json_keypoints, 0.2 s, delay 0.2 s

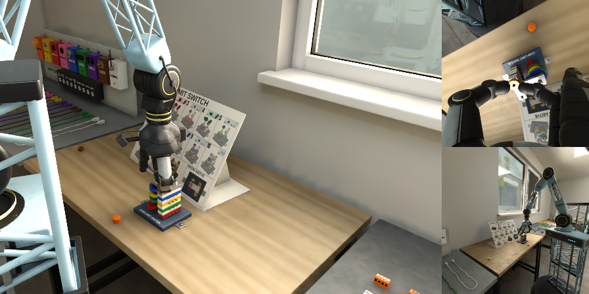R 230 -375 119, 0 0 -100, 100 -7 0, 14, tips 0 -22 158, 30 105 172, 0 15 160, -30 96 176. Camera -610 -166 636, 83 -37 -43, -39 -92 3
{"arm": {"points": [229.3, -375.7, 239.0, 212.7, -374.3, 119.0, 246.5, -376.5, 119.1], "thumb": [0.0, -22.0, 158.1], "index": [30.3, 105.3, 172.1], "middle": [0.0, 15.2, 159.8], "ring": [-30.3, 95.7, 175.5]}}

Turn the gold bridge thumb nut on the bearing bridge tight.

{"arm": {"points": [229.3, -376.4, 237.9, 223.5, -368.5, 117.9, 235.4, -384.6, 118.0], "thumb": [0.0, -13.1, 154.0], "index": [30.3, 108.8, 169.6], "middle": [0.0, 3.2, 153.5], "ring": [-30.3, 94.7, 176.5]}}
